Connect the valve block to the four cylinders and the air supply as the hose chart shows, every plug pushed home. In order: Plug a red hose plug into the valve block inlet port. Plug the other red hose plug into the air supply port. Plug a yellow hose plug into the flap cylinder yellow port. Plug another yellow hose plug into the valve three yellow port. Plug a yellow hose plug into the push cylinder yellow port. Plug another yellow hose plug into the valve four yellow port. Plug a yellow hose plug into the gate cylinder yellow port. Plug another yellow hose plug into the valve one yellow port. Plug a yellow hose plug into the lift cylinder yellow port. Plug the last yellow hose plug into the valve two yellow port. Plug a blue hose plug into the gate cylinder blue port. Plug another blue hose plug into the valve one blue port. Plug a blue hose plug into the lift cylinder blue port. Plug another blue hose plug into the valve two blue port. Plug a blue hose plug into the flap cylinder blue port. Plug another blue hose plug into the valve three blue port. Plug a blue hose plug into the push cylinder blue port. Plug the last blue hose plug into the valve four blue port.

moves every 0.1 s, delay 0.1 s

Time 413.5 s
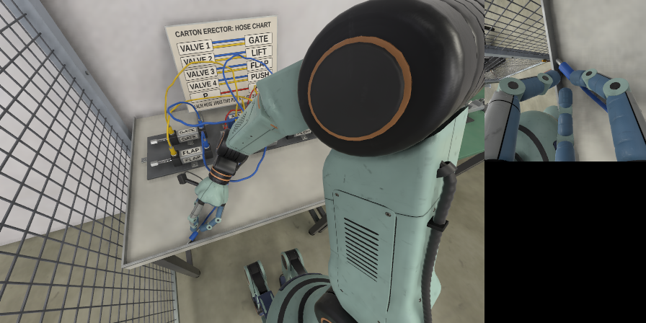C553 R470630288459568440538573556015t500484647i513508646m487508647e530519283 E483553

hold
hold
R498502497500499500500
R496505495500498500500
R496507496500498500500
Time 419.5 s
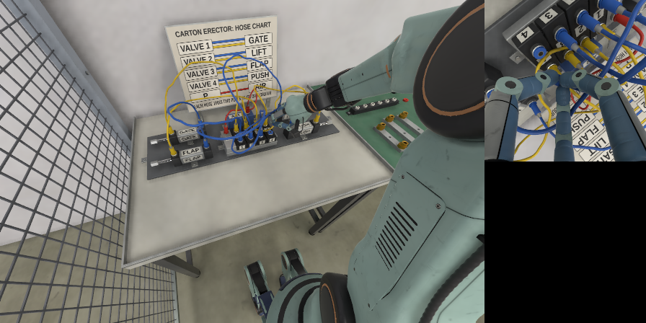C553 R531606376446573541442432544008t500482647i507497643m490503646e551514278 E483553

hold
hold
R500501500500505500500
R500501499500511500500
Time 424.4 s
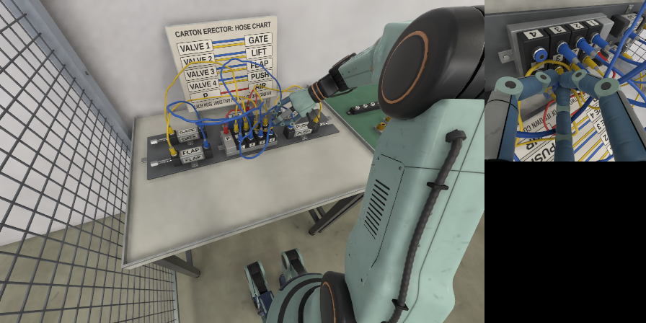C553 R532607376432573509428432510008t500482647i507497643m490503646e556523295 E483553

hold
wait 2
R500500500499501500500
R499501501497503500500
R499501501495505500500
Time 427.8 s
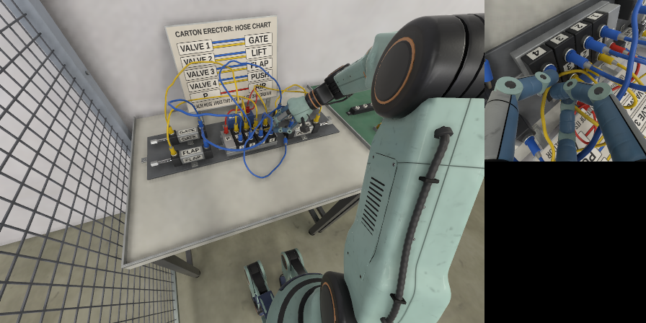C553 R532614377432573508436436543006t500482647i493493634m498505643e557525298 E483553

hold
hold
hold
hold
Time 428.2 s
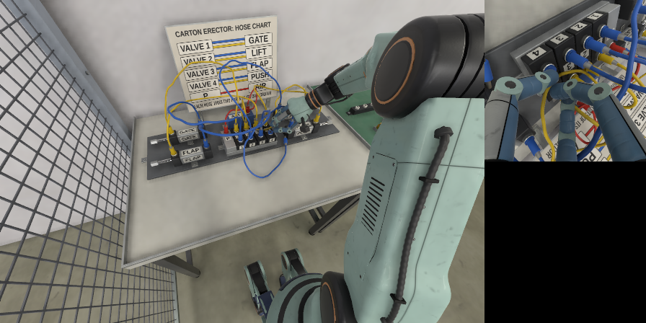C553 R532614377432573508436436543006t500482647i493493634m498505643e557525298 E483553

hold
hold
hold
hold
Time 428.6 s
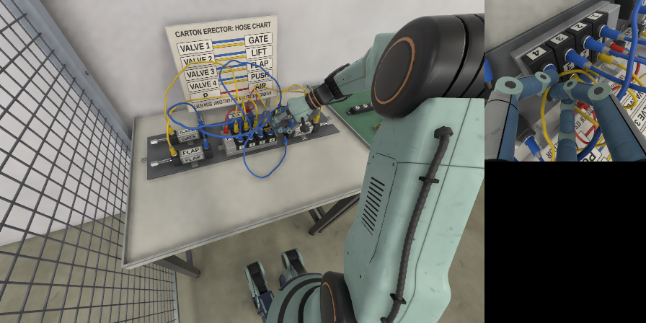C553 R532614377432573508436436543006t500482647i493493634m498505643e557525298 E483553

hold
hold
hold
hold
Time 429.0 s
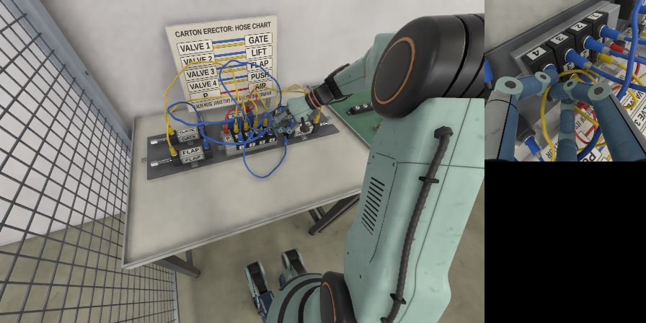C553 R532614377432573508436436543006t500482647i493493634m498505643e557525298 E483553

hold
hold
hold
hold
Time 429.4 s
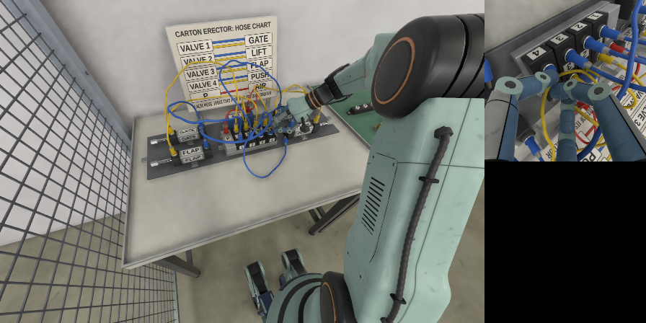C553 R532614377432573508436436543006t500482647i493493634m498505643e557525298 E483553

hold
R502499500t500493500i529519513m477509504
R505497499m473510504
R509493499m474509503
R514489499i510507503m483506501
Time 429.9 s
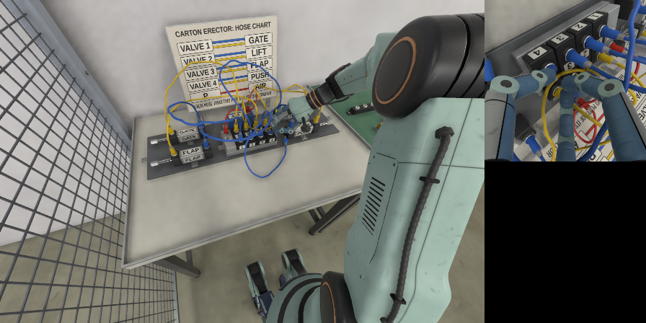C553 R533614377432573508436436543021t500477647i511505644m483511646e557525298 E483553

R520483498
R525476497m497502500
R529468496m501500500
R532462495m504499500
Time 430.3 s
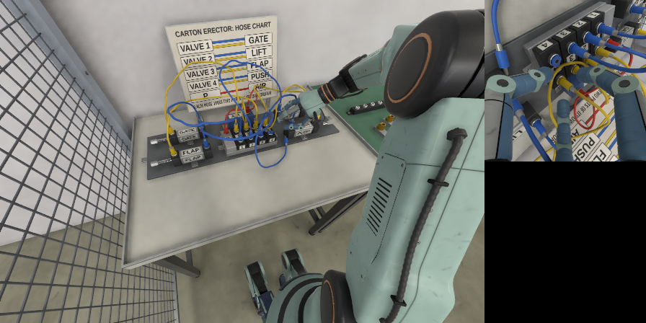C553 R541607376432573508436436543041t500475647i521512647m467516647e560523295 E483553

R530465493501499497500m506499500
R523475490502497494500m506499500
R511496485503494489500m506499500
R500518481504491484500m505498500
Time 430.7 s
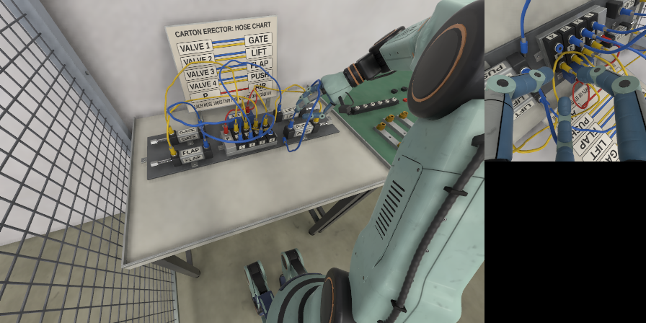C553 R553593373435576508433438541037t500475647i521512647m473515647e562520290 E483553

R492531478505488481500
R489538477505486480500
R490539481505487483500
R492536487504490488500
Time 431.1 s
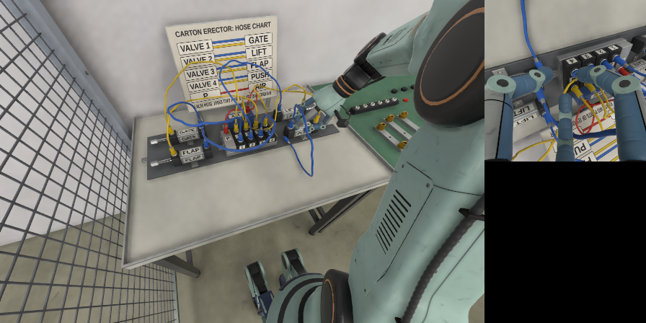C553 R552605363456589505413456523034t500475647i521512647m478513647e556516283 E483553

R494534493502494493500
R496531497
R498525500
R498517500500500499500
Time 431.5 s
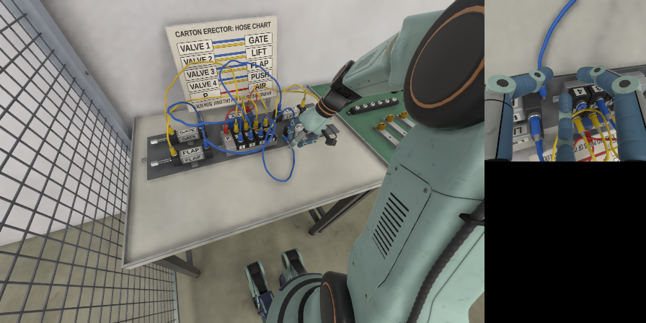C553 R549620360466594505407465513033t500475647i521512647m478513647e554516284 E483553

R499509500
hold
hold
hold
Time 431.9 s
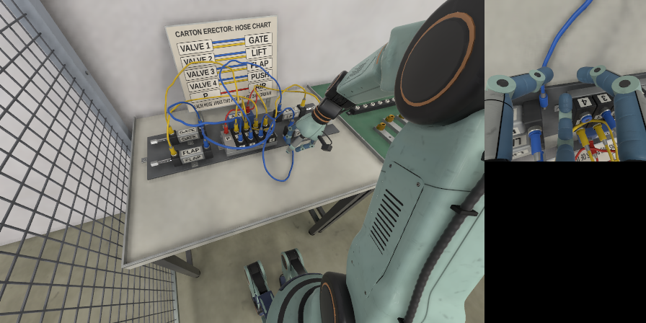C553 R549625360467594505407466512033t500475647i521512647m478513647e554517286 E483553

hold
R503505499
R507510499
R510512498500499500500
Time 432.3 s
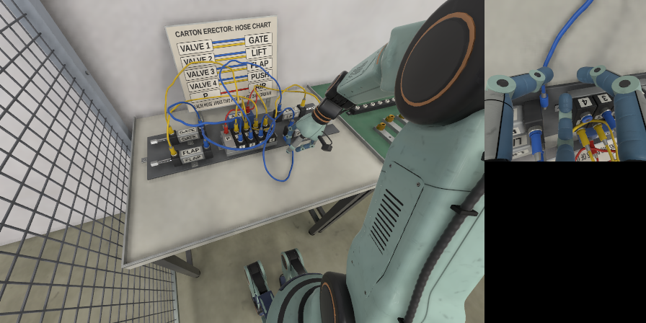C553 R550626359467594505407466513033t500475647i521512647m478513647e554518286 E483553

R511513498
R509514498500499500500
R506513499
R501510500
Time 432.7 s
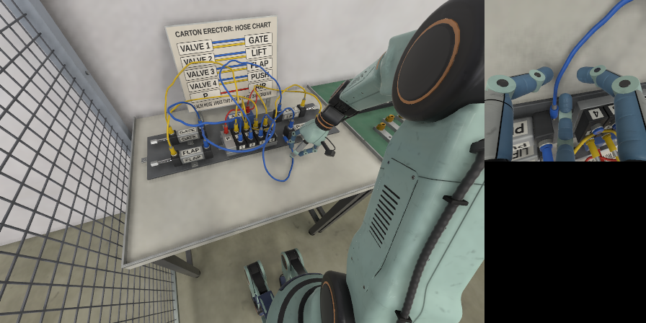C553 R554631359466594504407466511033t500475647i521512647m478513647e556519289 E483553

R498509500
R497508500
R497508500
R497507500t500496502
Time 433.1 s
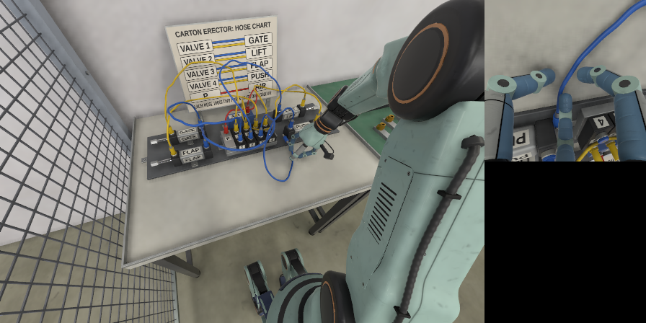C553 R554635359467594504406466511031t500479645i521512647m478513647e556520291 E483553

Rt500494503
Rt500492504
Rt500491504
Rt500489505
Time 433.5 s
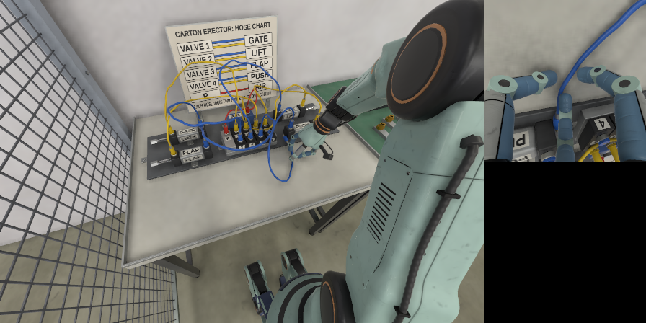C553 R554635359467594504406467511030t500481644i521512647m478513647e556521292 E483553

Rt500498503i496497500m505497500
R498506500t500500503
Rt500501502i495497500m505497500
Rt500500503i495497500m505497500
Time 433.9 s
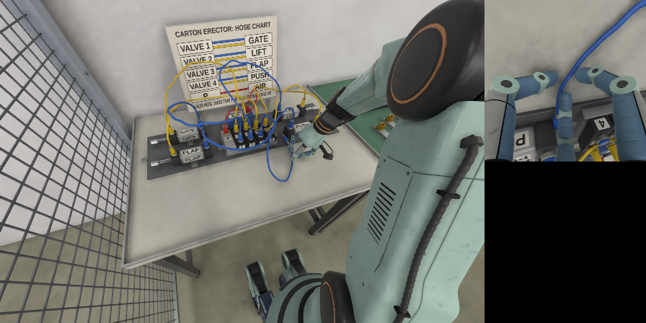C553 R554635359467594504406467511023t500484644i518510647m481511647e556521292 E483553

Rt500499503i495497500m505497500
Rt500500503i495497500m505497500
Rt500500502i495497499m506496499
Rt500501502i494497499m506496499
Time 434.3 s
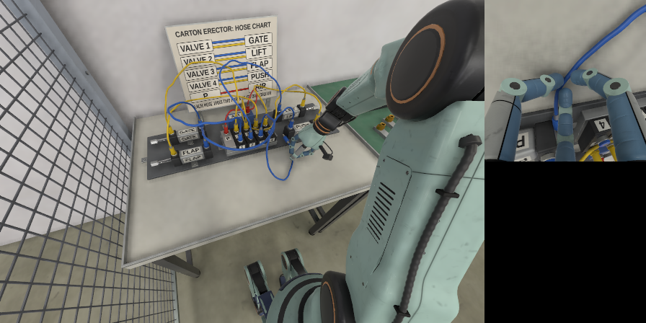C553 R554636359467594504406466511012t500490645i514508647m487508647e556521292 E483553

Rt500501502m505497500
Rt500502502i499500500m505497500
Rt500503501m506496499
Rt500504500m508496498
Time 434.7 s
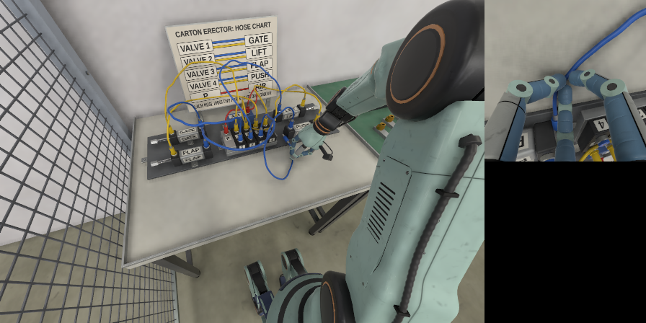C553 R553636359466594504407466511006t500493646i512507648m490505648e556521292 E483553

Rt500504500i499499499m503498498
Rt500503498i493496496m509495495
Rt500507495i487492493m514491491
Rt500510493i483490490m519488488
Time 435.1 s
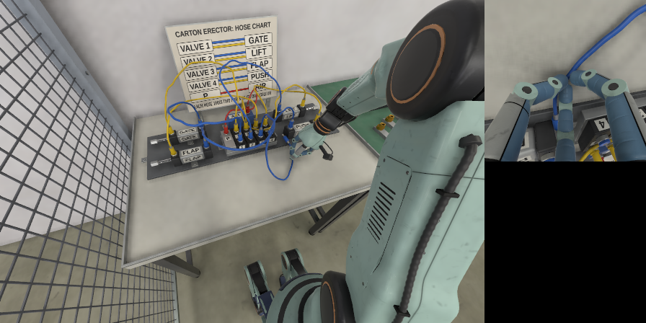C553 R554636359466594504407466511004t500495647i513508647m491506649e556521292 E483553

Rt500511494
Ri483491491
hold
Rt500509495
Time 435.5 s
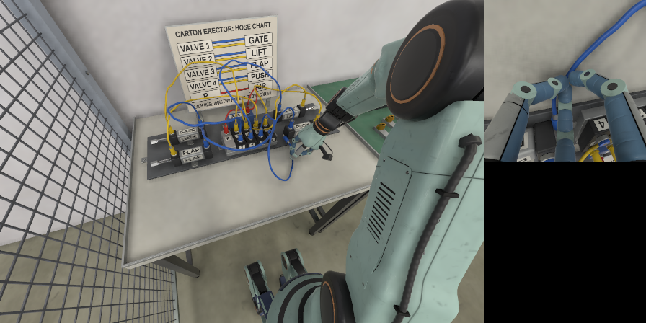C553 R553636359466594504407466511002t500496645i512506647m492505648e556521292 E483553

hold
hold
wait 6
R499498500
R499492500
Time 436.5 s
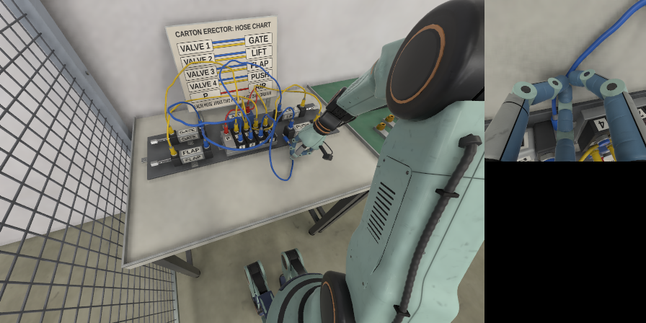C553 R553636359466594504407466511002t500496645i512506647m492505648e556521292 E483553

R499486500
R500483500i489494493
R500484500m515490490
R500485500
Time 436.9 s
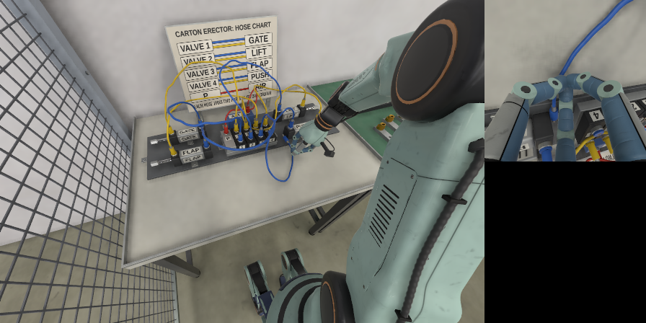C553 R553631359466594504407466511000t500496646i507504645m495504647e556519289 E483553

R500491500i489493493
hold
hold
Rt500507496i492495495m512491492
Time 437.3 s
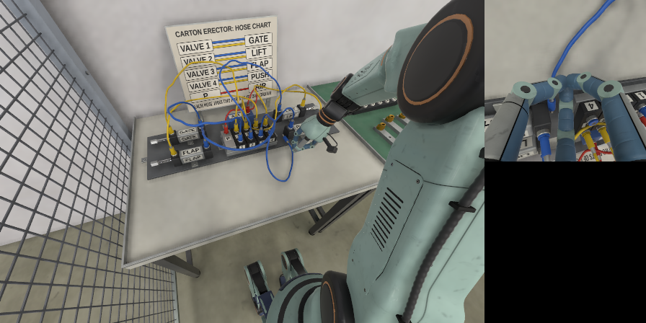C553 R553626359466594504407466511000t500496646i507505645m494505648e555518287 E483553

Rt500501499i499499499m505496496
R500500501500498498500t500500499i500500499m504497497
R499500505500494495500t500495500i503502500m498501498
R498500508501491492500t500489500i506504501m492504499
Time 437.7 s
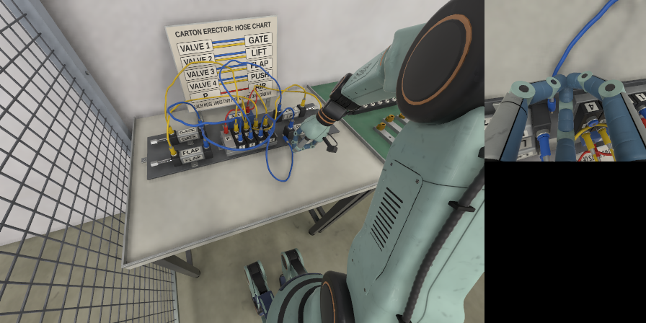C553 R553627359468595503406468509000t500494646i509505645m493505648e555518287 E483553

R498500509501490490500t500488501i507504502m491505500
R498500509501489490500i505503501
R499500510501489490500m496502500
R499499510501489489500
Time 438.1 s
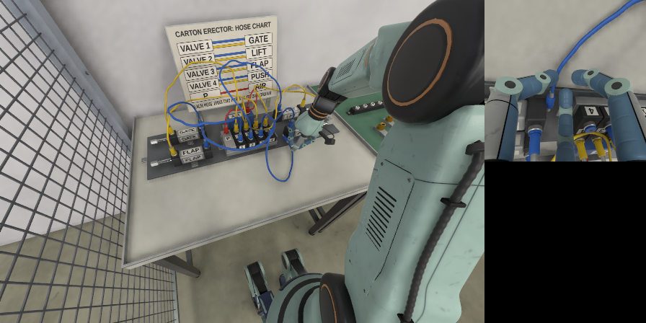C553 R553627363482598501402482493019t500482647i515509647m485509647e553519289 E483553

R498499509501489489500
R498501509500490490500t500501500m500499500
R499505507500492492500
R499509504501495495500
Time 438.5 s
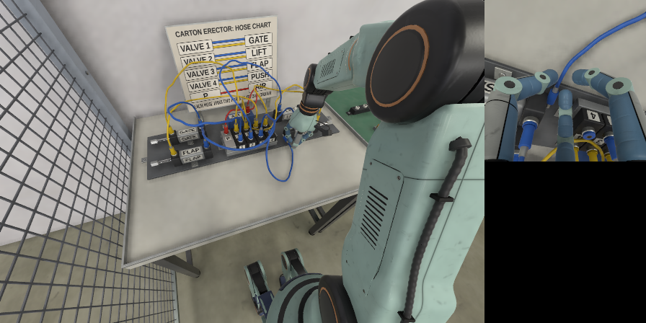C553 R553627367497600499403497477020t500482647i515509647m484509647e550521291 E483553

R499512501i500499500
R500513500500499499500
R500513500
R500511500
